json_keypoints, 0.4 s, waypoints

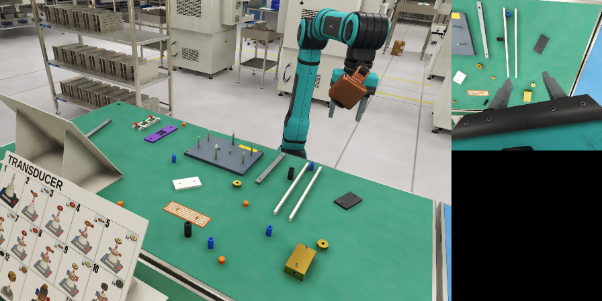R 579 69 1113, 0 0 -100, 8 100 0, 63. Camera 1453 -149 1460, -86 -11 -50, -16 99 6
{"arm": {"points": [579.6, 68.7, 1232.8, 576.1, 27.9, 1112.7, 582.5, 110.5, 1113.0]}}

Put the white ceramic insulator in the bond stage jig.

{"arm": {"points": [583.3, -111.9, 1237.2, 568.4, -150.9, 1117.3, 597.8, -73.5, 1117.1]}}
